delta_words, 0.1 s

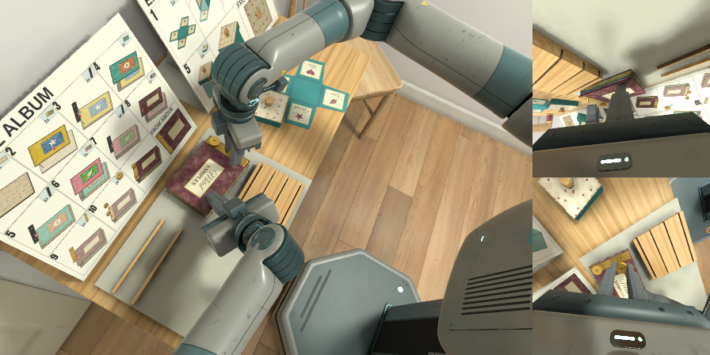R 14 661 363, 0 100 0, 41 0 -91, 23. L -24 682 262, -41 70 59, -82 0 -57, 0. Base. Camera 732, 12 90 42, 99 -13 0

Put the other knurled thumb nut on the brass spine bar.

R right 5 down 1 away 3 close 23 L down 1 tipaway 0 open 1 B500500500
